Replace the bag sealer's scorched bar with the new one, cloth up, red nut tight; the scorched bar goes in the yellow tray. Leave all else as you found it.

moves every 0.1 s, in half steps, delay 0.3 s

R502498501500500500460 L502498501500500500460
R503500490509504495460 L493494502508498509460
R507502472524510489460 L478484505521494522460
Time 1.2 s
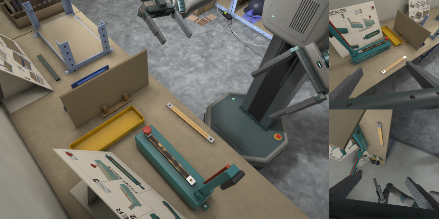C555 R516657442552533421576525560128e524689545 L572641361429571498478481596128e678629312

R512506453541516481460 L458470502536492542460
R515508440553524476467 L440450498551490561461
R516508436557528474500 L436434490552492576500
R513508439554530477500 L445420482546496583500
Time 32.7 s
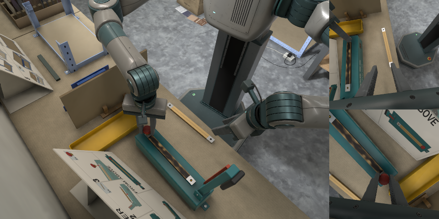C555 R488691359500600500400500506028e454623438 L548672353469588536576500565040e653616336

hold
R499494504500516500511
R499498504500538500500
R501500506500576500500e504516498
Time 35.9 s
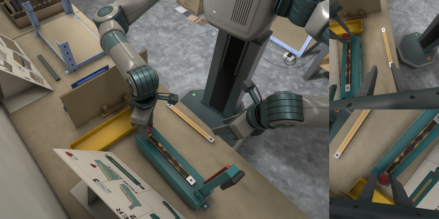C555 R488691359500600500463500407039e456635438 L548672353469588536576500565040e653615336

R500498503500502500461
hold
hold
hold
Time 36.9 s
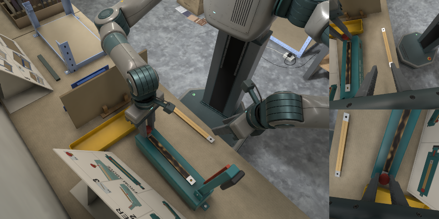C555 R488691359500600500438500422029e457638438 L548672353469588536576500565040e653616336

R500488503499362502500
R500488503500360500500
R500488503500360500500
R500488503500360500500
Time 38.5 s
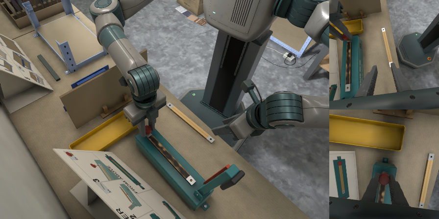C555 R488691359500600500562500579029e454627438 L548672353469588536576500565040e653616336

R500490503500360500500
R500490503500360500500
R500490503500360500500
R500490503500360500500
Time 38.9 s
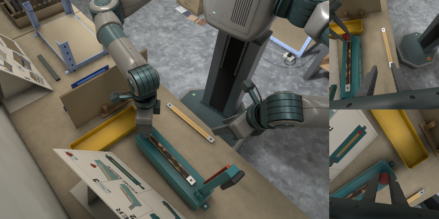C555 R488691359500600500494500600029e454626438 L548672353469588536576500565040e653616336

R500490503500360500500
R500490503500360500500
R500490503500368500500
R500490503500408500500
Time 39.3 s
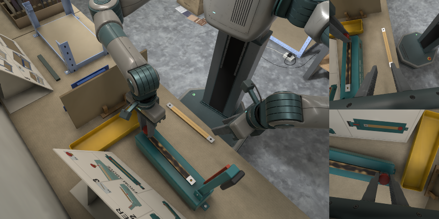C555 R488691359500600500422500562029e454624438 L548672353469588536576500565040e653616336

R500490503500452500500
R500490503500484500500
hold
hold
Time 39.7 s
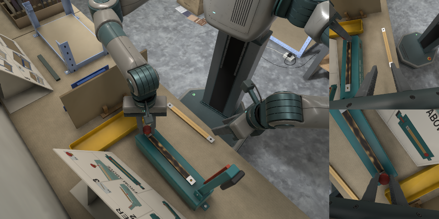C555 R488691359500600500400500491029e454623438 L548672353469588536576500565040e653616336

R500494503500518500511
R500496503500538500500
R499500504500576500500
R501506506501608498500
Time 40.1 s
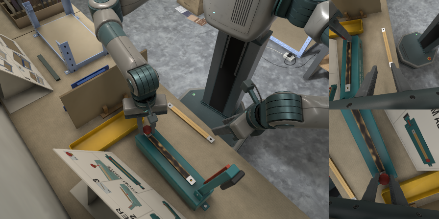C555 R488691359500600500401500484029e454623438 L548672353469588536576500565040e653616336

R499504504501630498500e504520498
R499500504500638500500
R500498503500640500500
R500498503500640500500
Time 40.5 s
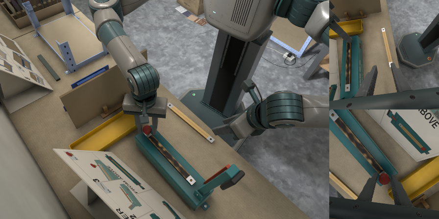C555 R488691359500600500405500530040e454624438 L548672353469588536576500565040e653616336

R500498503500640500500
R500498503500640500500
R500498503500640500500
R499498504500640500500
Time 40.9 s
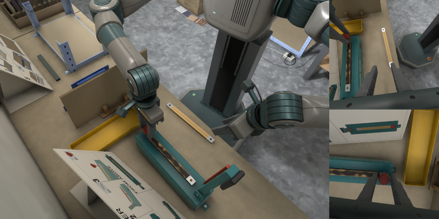C555 R488691359500600500458500591040e454626438 L548672353469588536576500565040e653616336

R499498504500640500500
R499498504500638500500
R500498503500638500500
R500498503500640500500
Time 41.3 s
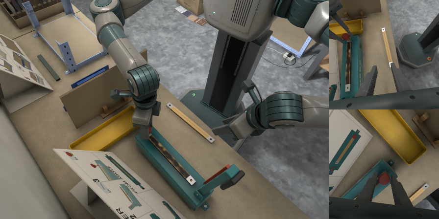C555 R488691359500600500530500596040e455627438 L548672353469588536576500565040e653616336

R500498503500640500500
R500498503500640500500
R500498503500640500500e506522499
R500498503499640502500
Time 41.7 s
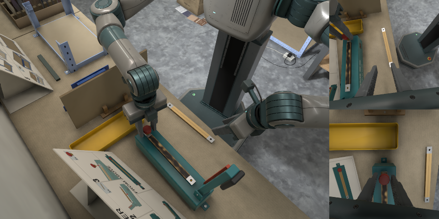C555 R488691359500600500590500543040e455628438 L548672353469588536576500565040e653616336

R500498503499640502500
R500496503500640500500
R500498503500640500500
R500498503500640500500
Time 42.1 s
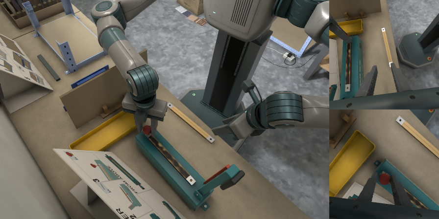C555 R488691359500600500592500462040e455631438 L548672353469588536576500565040e653616336

R500498503500638500500
R499498504500638500500
R499498504500640500500
R500498503500632500500
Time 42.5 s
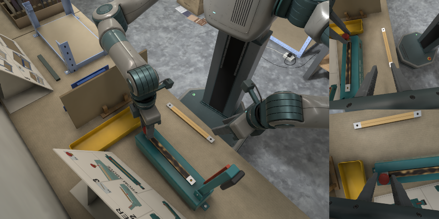C555 R488691359500600500524500403040e456634438 L548672353469588536576500565040e653616335

R500498503500594500500
R500498503500550500500
hold
R499498504500502500461
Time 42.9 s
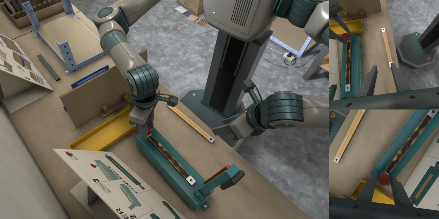C555 R488691359500600500454500411040e456637438 L548672353469588536576500565040e653616335

hold
hold
R500498503500500500500
R500498503500498500500
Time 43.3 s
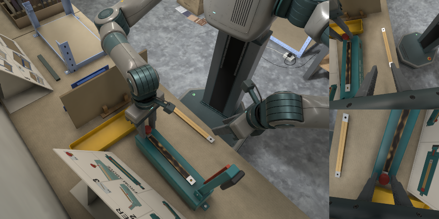C555 R488691359500600500436500423034e457638438 L548672353469588536576500565040e653616335

R500494503500484500500
R500490503500462500500
R500488503500426500500
R500488503500394500500
R500488503500372500500
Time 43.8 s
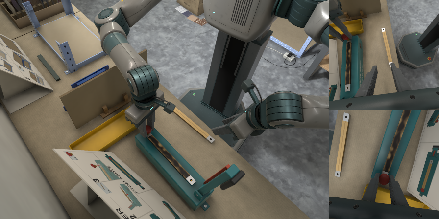C555 R488691359500600500440500420028e457637438 L548672353469588536576500565040e653616336

R500488503500362500500
R500488503500360500500
R500488503500360500500
R500488503500360500500
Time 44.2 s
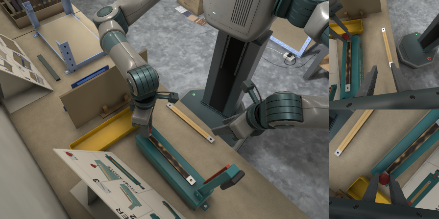C555 R488691359500600500498500400028e456634438 L548672353469588536576500565040e653616336

R500488503500360500500
R500488503500360500500
R500488503500360500500
R500488503500360500500
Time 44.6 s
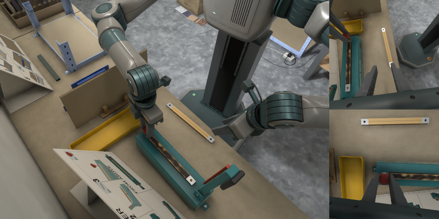C555 R488691359500600500572500431028e455631438 L548672353469588536576500565040e653616336

R500488503500360500500
R500488503498360499500
R500490503498360499500
R500490503498360499500
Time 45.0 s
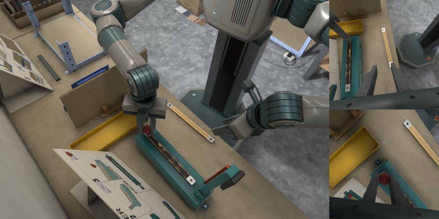C555 R488691359500600500600500507028e455629438 L548672353469588536576500565040e653616336

R500490503498360499500
R500490503498360499500
R500490503498360499500
R500490503498360499500
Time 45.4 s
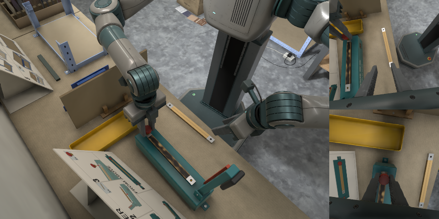C555 R488691359500600500570500572028e455627438 L548672353469588536576500565040e653616336

R500490503498360499500
R500490503500360500500
R500490503500360500500
R500490503500360500500
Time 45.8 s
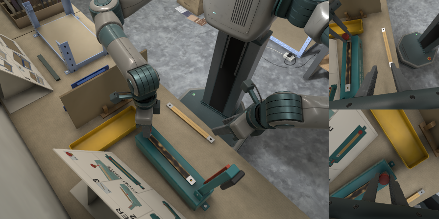C555 R488691359500600500483500599028e454625438 L548672353469588536576500565040e653616336

R500490503500360500500
R500490503500360500500
R501496506500368500500
R499502504500408500500
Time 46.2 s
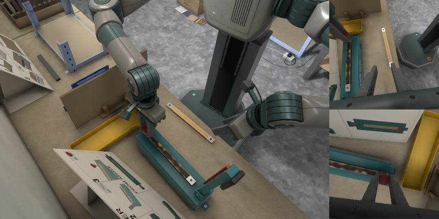C555 R488691359500600500422500562028e454624438 L548672353469588536576500565040e653616336

R499500504500452500500
hold
hold
hold
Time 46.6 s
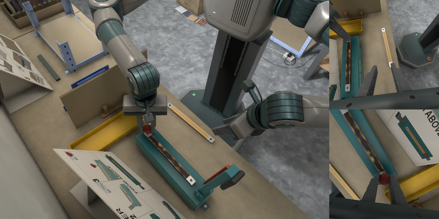C555 R488690359500600500400500491028e454623438 L548672353469588536576500565040e653616336

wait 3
R497498503
hold
hold
R499484504 L482502501
R499468504 L462508500
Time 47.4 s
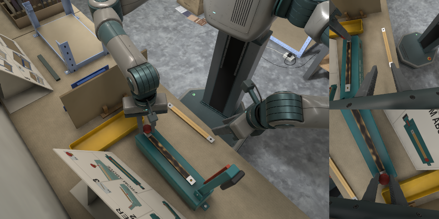C555 R488690360500600500401500485028e454623438 L548672353469588536576500565040e653616336

R496446512496500502500 L431516496
R492432519492500504500 L411522492498500499500
R484416536485500506500 L395526493
R481404549481498508500 L388528492
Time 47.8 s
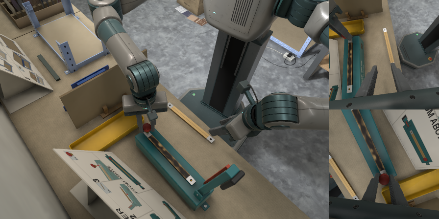C555 R488687360500600500401500485028e454622438 L544673353469588536576500565040e651616335

R477394561480498509500e448454564 L385530492
R476392568480500509500 L385532489497500500500
R475394572481500511500 L391540482e382514500
R475394572481500511500 L398546474e393522506
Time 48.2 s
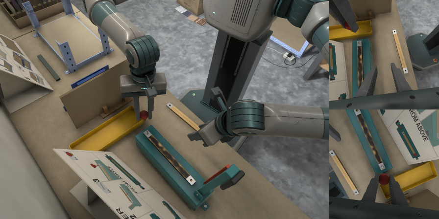C555 R485673365496599490401494485028e448614445 L526678351470589536576499565040e634618332

R474394574481500511500 L419552470497498500500e411524508
R474394574480500509500 L443554472
R475394575480500509500 L469550480
R477394574480500509500 L488540490
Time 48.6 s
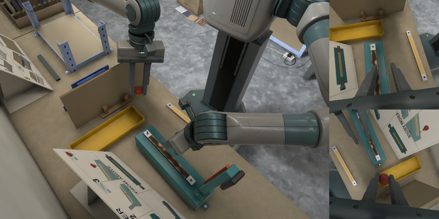C555 R480652378489596476402485486028e437603461 L506686346471589536576499565040e611622332

R478398569482500509500 L497528497
R478406565484500507500 L503522500
R481424552487500507500 L502512501
R487444538491500505500
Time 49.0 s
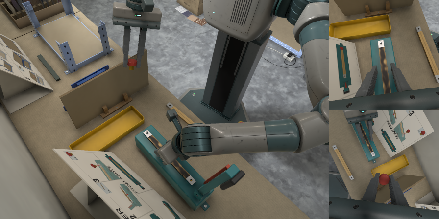C555 R476635391483592464403478488028e432595475 L502694344471589535576500565040e606626332

R494470523495500503500 L502500501
hold
R500496503
hold
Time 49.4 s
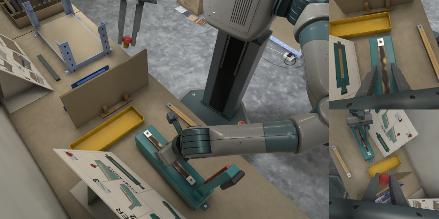C555 R473624398480589458404474490028e430590484 L502696344470589535576500565040e606627332

hold
hold
hold
R503498503
